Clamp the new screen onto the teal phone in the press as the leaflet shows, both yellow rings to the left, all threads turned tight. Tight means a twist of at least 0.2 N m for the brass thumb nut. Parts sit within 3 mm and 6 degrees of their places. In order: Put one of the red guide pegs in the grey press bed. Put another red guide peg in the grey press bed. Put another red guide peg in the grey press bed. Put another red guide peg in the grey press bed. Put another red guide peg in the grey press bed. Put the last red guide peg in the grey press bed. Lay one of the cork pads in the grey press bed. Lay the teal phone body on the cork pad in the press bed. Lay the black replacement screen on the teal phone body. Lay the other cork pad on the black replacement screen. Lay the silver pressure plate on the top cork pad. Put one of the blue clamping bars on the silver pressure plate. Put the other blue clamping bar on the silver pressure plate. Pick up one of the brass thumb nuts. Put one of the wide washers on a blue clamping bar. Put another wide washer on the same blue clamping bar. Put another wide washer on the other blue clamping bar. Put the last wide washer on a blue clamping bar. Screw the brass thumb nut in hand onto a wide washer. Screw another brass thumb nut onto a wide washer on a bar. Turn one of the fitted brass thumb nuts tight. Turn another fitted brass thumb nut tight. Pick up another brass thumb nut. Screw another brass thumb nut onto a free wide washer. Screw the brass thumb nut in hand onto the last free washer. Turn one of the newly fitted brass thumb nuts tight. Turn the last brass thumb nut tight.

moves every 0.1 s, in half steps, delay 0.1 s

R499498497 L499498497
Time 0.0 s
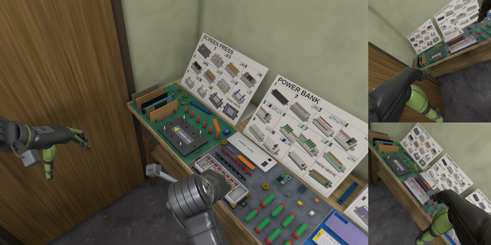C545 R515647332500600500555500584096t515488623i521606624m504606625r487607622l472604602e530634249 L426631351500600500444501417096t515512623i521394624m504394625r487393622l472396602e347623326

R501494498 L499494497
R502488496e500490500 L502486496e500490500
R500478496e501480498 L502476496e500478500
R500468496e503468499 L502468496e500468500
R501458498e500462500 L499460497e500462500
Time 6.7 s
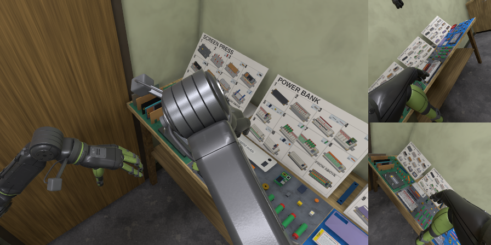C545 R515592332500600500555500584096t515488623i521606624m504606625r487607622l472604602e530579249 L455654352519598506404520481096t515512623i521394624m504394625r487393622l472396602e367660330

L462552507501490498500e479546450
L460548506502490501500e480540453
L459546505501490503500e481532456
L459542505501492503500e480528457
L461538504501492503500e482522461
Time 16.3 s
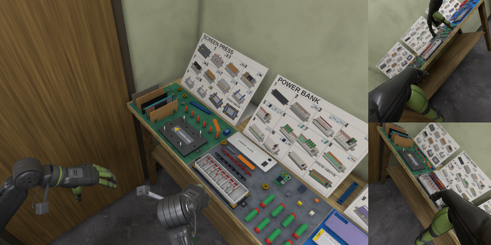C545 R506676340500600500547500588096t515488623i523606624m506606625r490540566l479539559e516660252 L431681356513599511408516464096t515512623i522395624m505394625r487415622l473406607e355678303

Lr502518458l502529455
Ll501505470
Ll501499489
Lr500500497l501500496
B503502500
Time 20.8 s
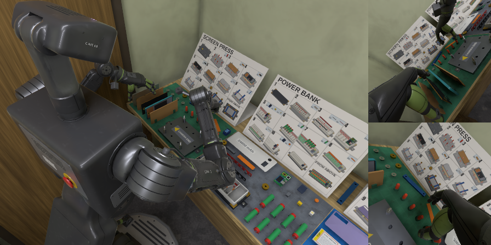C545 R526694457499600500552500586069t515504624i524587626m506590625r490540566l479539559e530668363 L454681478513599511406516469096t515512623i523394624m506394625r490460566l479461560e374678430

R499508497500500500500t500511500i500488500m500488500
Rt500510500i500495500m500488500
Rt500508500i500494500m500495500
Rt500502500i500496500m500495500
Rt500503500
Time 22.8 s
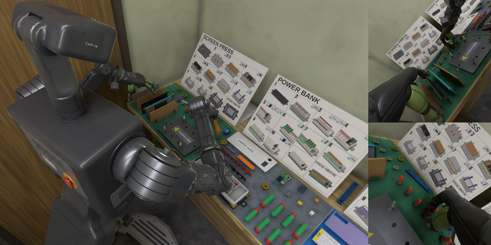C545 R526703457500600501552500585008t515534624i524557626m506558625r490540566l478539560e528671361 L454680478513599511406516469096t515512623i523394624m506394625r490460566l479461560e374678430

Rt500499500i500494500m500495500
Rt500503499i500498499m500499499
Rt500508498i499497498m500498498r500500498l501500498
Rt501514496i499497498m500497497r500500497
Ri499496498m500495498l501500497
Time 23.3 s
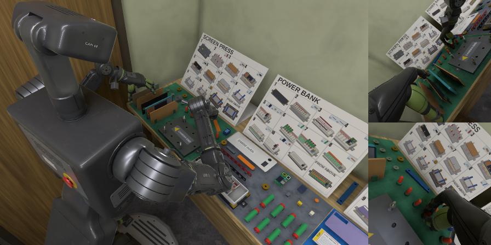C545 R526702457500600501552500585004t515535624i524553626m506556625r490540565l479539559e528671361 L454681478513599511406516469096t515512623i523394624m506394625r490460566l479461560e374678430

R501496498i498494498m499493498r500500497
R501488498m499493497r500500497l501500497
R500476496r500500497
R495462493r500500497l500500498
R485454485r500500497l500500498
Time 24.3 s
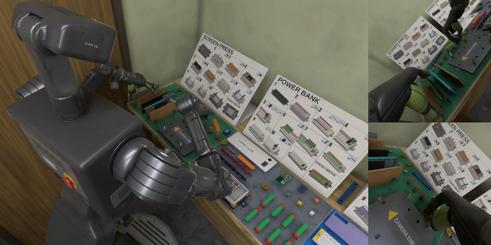C545 R513693445500600501552499585003t515536624i523553626m506555625r490540558l479540552e528672358 L454680478513599511406516469096t515512623i523394624m506394625r490460566l479461560e374678430

R432496437
R439502445
R448512452r499501499l500501499e485516481
R469522470
R489528487
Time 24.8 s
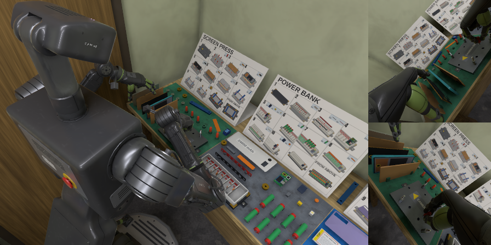C545 R497694431500600501552499585003t515536624i523553626m506555625r490542557l478542551e522679351 L454680478513599511406516469096t515512623i523394624m506394625r490460566l479461560e374678430

R497520496
hold
hold
R501498498
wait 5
R499502497504500497500
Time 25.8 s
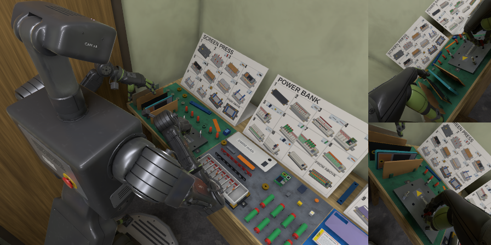C545 R496698430500600501552500585003t515536624i523553626m506555625r490542556l478542551e522680349 L454680478513599511406516469096t515512623i523394624m506394625r490460566l479461560e374678430

R497504496505500496500
R497504496502500496500
R501504498
R501506498
R502508496
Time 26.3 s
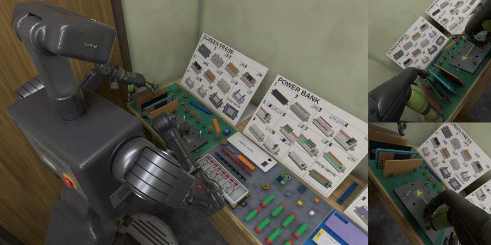C545 R496699430502600502552497585003t515536624i523553626m506555625r490542556l478542551e521680348 L454680478513599511406516469096t515512623i523394624m506394625r490460566l479461560e374678430

R499512497
R499512497
R501508498
hold
hold
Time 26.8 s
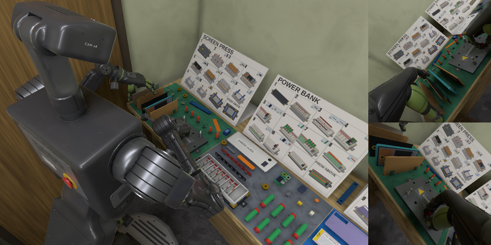C545 R496702430502600502552497585003t515536624i523553626m506555625r490542556l478542551e521681346 L454680478513599511406516469096t515512623i523394624m506394625r490460566l479461560e375678430

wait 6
R499498497502500501500t500505499i500497499m500497499
Rt499500500i500499500m500499500
Rt500498500i500502500m500502500
R501494498t500496500i500504500m500504500
R503474499498500499500t500490500i500514500m500512500r500499502l500499501
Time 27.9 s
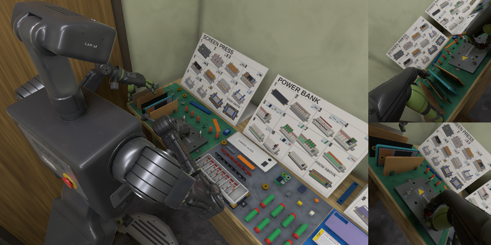C545 R496702430502600503552497585006t515534624i524554626m506556626r490542556l478542551e521681346 L454680478513599511406516469096t515512623i523394624m506394625r490460566l479461560e375678430

R506454506t500488499i499517499m500514499l501498505
R523456530t500493500i500512500m500510500r500499506l500499503
R540466557i500504500m500504500r500499504l501498505
R551480575499500502500l501499504e517470550
R555488579m500499500r500500502e517466550
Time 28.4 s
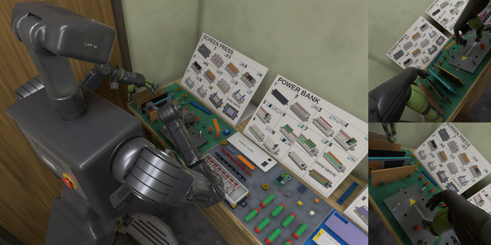C545 R502693439502600502552497585031t515524624i524570626m506570625r490540562l478540556e522677354 L454680478513599511406516469096t515512623i523394624m506394625r490460566l479461560e375678430

R557490580501500503500r500500502
R557492580r500500502l500500502
R554496578r500500502
R546504567502500501500r500500502
R529520540r500500502
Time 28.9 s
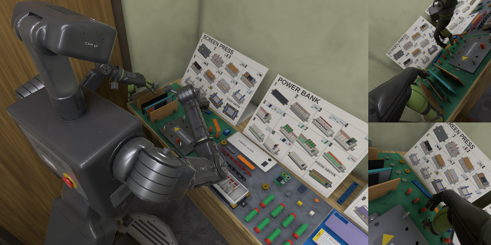C545 R517692462500600501552499585030t515524624i524569626m506569625r490540565l478539559e525668368 L454681478513599511406516469096t515512623i523394624m506394625r490460566l479461560e374678430

R513530514
R504522500
R502508496500500500500
hold
R499498497
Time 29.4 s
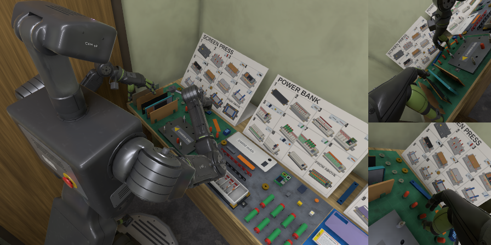C545 R519697465499600501552500585030t515524624i524569626m506569625r490540566l478539560e524667370 L454680478513599511406516469096t515512623i523394624m506394625r490460566l479461560e374678430

hold
hold
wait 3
R499514497t500505500i500494500m500495500
R499528497
R498526495t500505500i500494500m500495500
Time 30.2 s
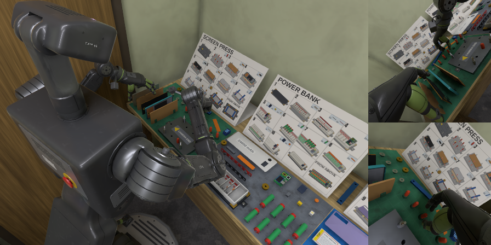C545 R519699465499600501552500585025t515526625i524566626m506567625r490540566l478539560e523668370 L454680478513599511406516469096t515512623i523394624m506394625r490460566l479461560e374678430

R499514497t500505500i500494500m500495500
R501506498t500504500i500494500m500495500
Rt500505500i500494500m500495500
Rt500505500i500494500m500495500
Rt500505500i500494500m500495500
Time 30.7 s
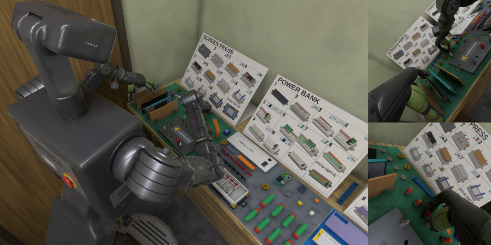C545 R519702465499600501552500585010t515533625i524557626m506559625r490540566l478539560e522669369 L454680478513599511406516469096t515512623i523394624m506394625r490460566l479461560e374678430

Rt500505500i500494500m500495500
Rt500502499i500498499m500499499
Rt500506498i499497498m500498498r500500499l501500499
Rt501511496i498495497m500496497r500500497l501500497
Ri499498498
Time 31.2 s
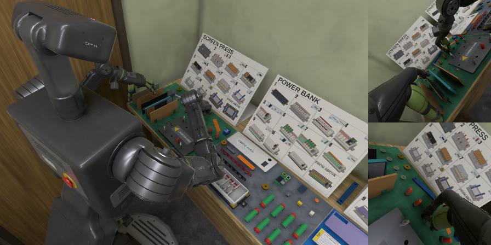C545 R519702465499600501552500585003t514535625i523551626m506556625r490540566l479539559e522669369 L454681478513599511406516469096t515512623i523394624m506394625r490460566l479461560e374678430

R502496496t502510497i500500499r500500497
R502488496t502509497i500501499r500500497l500500498
R500476496i500500499l501500498
R495462493501500498500i500500499r500500497l501501498
R485454485i500501499r500501497l500501498e510490503
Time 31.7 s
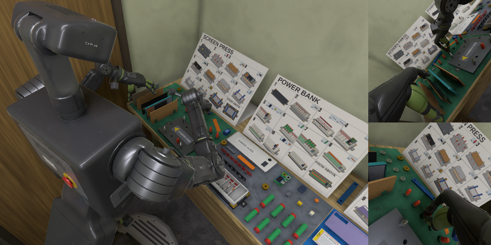C545 R519699465500600501552500585002t515536624i523550625m506557625r490540561l479539555e523668370 L454681478513599511406516469096t515512623i523394624m506394625r490460566l479461560e374678430

R465464468
R444480448i501504500m500494497r500501498l500500498
R431490438
R429492437i500500499r500501498l500501498
R426494438t499509497i500500498m500493497
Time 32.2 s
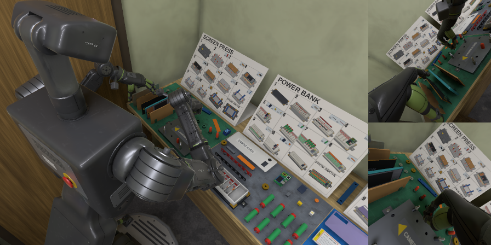C545 R506692454500600502552498585000t517537624i523548625m506557625r490541558l479540553e522671366 L454680478513599511406516469096t515512623i523394624m506394625r490460566l479461560e374678430

R428496439r500501499e480522483
R437502444t499510497i500499498m499492497r499501499e482520483
R450512453e482520483
R468522471r500501499e486516484
R488528489e494510486
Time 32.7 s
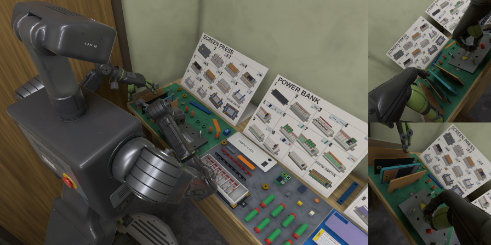C545 R489694440500600501552499585000t517538624i523549624m506557626r490542556l478541551e517678360 L454681478513599511406516469096t515512623i523394624m506394625r490460566l479461560e375678430

R499520497
hold
hold
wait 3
Rt498509497m500491496
hold
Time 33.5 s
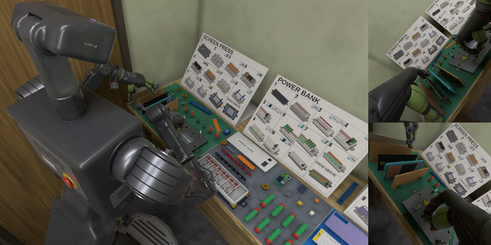C545 R489698439500600501552499585000t517538624i523549624m506557626r490543556l478541551e516679358 L454680478513599511406516469096t515512623i523394624m506394625r490460566l479461560e375678430

hold
R494500499502500492500
R490504502503500486500
R493504501504500488500
R499504497
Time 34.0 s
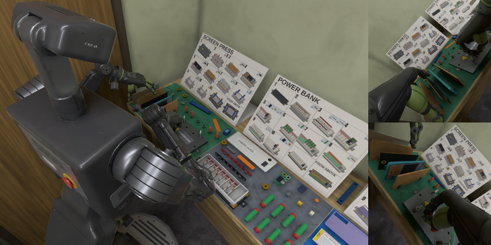C545 R488698440507600502552495585000t517538624i523549624m506557626r490543556l478541551e515679359 L454680478513599511406516469096t515512623i523394624m506394625r490460566l479461560e375678430

R500506496t497509497
R502508496
R501512498
R499512497
R499508497
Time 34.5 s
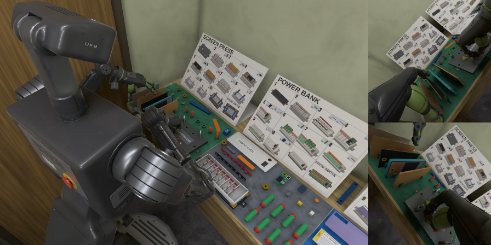C545 R488701440508600503552494585000t516538624i523549624m506557626r490543556l478541551e514680358 L454680478513599511406516469096t515512623i523394624m506394625r490460566l479461560e375678430

hold
hold
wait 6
Rt498504499i500499500m500495498
R501498498501500503500t500501500i500499500m500499500
Rt500498500i500502500m500502500
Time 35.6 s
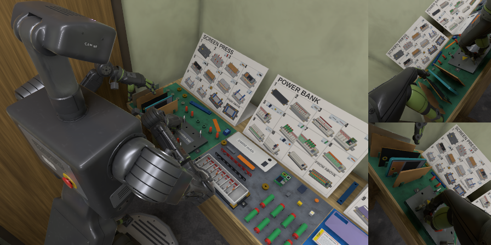C545 R487702440507600503552493585001t516537624i523549624m506557626r490543556l478541551e514680358 L454680478513599511406516469096t515512623i523394624m506394625r490460566l479461560e375678430

R502496496500500500500t500496500i500505500m500504500
R501478498499500497500t499489500i501515501m500510499r500499502l500499502
R503456504t499486500i501517501m500512499r500497503l500499504
R511448522499500502500t499492500i500514501m500508500r500498506l500499503
R520454543m500503500r500499504l501499505
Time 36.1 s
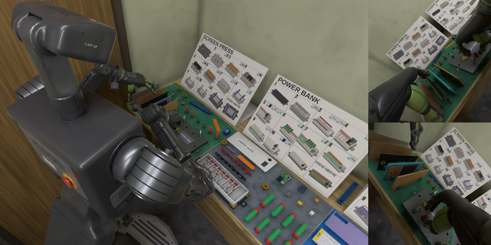C545 R488696441507600503552494585026t515525624i524564625m506569625r490541558l478540554e514679360 L454680478513599511406516469096t515512623i523394624m506394625r490460566l479461560e375678430

R529472565500500504500i500503501l501499504e504468548
R536488578m500499500r500500502l501499504e504466548
R539496584500500504500i500501500r500500502l500500502e500466547
R539498584500500504500r500500502e501462550
R537496583500500504500r500500502e514446555
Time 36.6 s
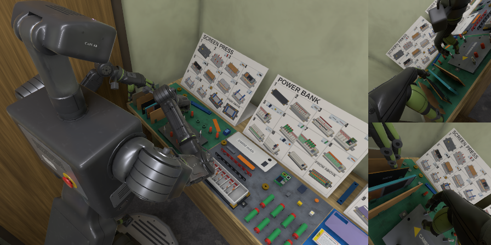C545 R497691461503600501552497585030t515524624i524569625m506569625r490540563l479539559e515671373 L454681478513599511406516469096t515512623i523394624m506394625r490460566l479461560e374678430

R536498582502500505500r500500502e525430556
R536504578e520428551
R532512564501500503500e509438543
R519522537501500503500e504462527
R509528514e506482510
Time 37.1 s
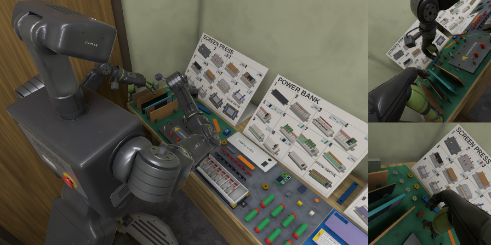C545 R505693482500600500552500585030t515524624i524569625m506569625r490540565l478539559e518654387 L454681478513599511406516469096t515512623i523394624m506394625r490460566l479461560e374678430

R503520499e505494503
hold
hold
hold
R501498498
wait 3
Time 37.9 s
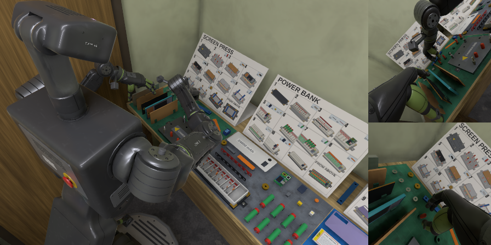C545 R505697483500600501552500585030t515524624i524569625m506569625r490540565l478539559e520652388 L454680478513599511406516469096t515512623i523394624m506394625r490460566l479461560e374678430

hold
R499512497t500505500i500496500m500495500e499498502
R499528497e501494503
R499526497t500505500i500496500m500495500e501494503
R502514496t500504500i500496500m500495500e503494504
R502506496t500504500i500496500m500495500
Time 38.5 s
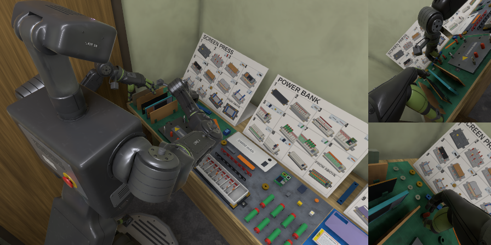C545 R505702483500600501552499585020t515529624i524565625m506564625r490540565l478539559e520651388 L454680478513599511406516469096t515512623i523394624m506394625r490460566l479461560e374678430

Rt500504500i500495500m500495500
Rt500504500i500495500m500495500
Rt500504500i500495500m500495500
Rt500504500i500495500m500495500
Rt500504500i500495500m500494500
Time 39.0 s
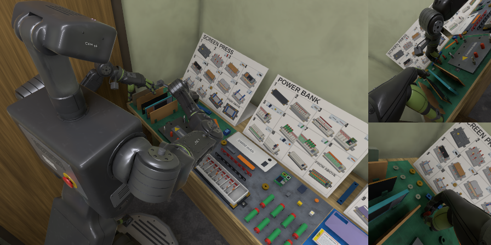C545 R505702483500600501552499585007t515535624i524558625m506556626r490540565l478539559e520650388 L454680478513599511406516469096t515512623i523394624m506394625r490460566l479461560e374678430

Rt500499500i500495500m500499500
Rt500505498i499499499m500498498
Rt501510496i499498498m500497497r500500498l500500498
R499496497t501513496i499498498m500496497r500500497l501500497
R499488497t500509498m500496499
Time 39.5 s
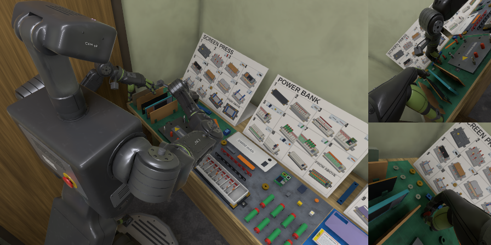C545 R505702483500600501552500585004t516536624i524556625m506554625r490540564l478539558e520651388 L454681478513599511406516469096t515512623i523394624m506394625r490460566l479461560e374678430

R500476496t500507499i499496499r500500497l501501498e509484505
R496462491t500507498r500500497l500500498e517478502
R489454483i499495499m499496498l500500498
R472464458t500508497r500500497l500500498
R457476436i499495498l500501498
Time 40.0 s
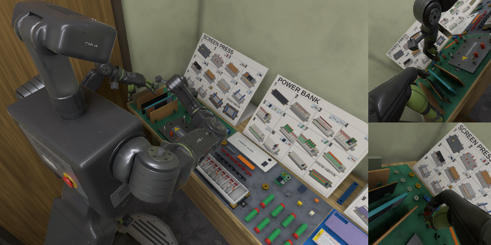C545 R503694480500600501552499585004t515537624i524556626m506554626r490540560l479540555e523647388 L454681478513599511406516469096t515512623i523394624m506394625r490460566l479461560e374678430

R447486424t501509497m500496498r500501497l500501498
R446492424t501510497i499495498m500495498l500501498
R449500430t501511497i499494498l500501498e505520482
R457510441r499501499e501518485
R476524465i498494498e497516489
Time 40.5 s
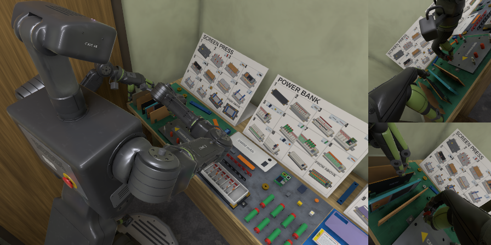C545 R489692461500600502552499585002t515537624i524556625m506553625r491541557l478541551e528653381 L454680478513599511406516469096t515512623i523394624m506394625r490460566l479461560e374678430

R490530485t500508497m500496498r499501499
R498520495t500506498i498495498m500497498r500502499
hold
Rm500498499r500501500
hold
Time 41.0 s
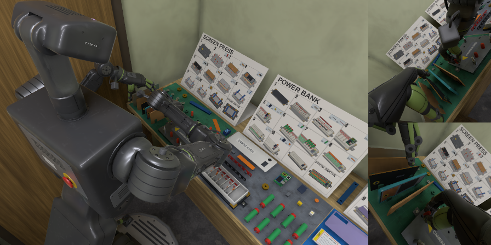C545 R487698458500600501552499585003t515537624i524556625m506553625r490543556l478542551e527656379 L454681478513599511406516469096t515512623i523394624m506394625r490460566l479461560e374678430

hold
hold
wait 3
R500500496506500501500
R499504493509500500500
R501506494
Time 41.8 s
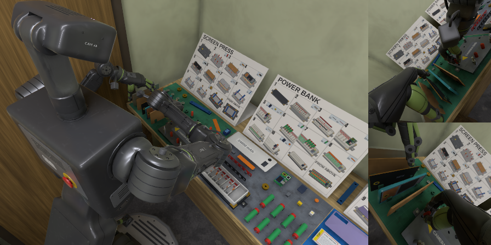C545 R487698458499600502552498585003t515537624i524556625m506554625r490543556l478542551e527657379 L454681478513599511406516469096t515512623i523394624m506394625r490460566l479461560e374678430

R502504496
R501506498502500501500
R501508498
R501512498
R501512498
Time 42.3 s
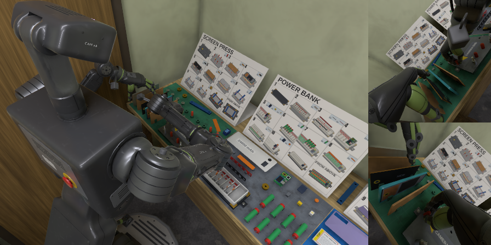C545 R487700458499600505552496585003t515537624i524556625m506554625r490543556l478542551e528658377 L454681478513599511406516469096t515512623i523394624m506394625r490460566l479461560e374678430

R499506497
R499500497
hold
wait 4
Rt500508497
hold
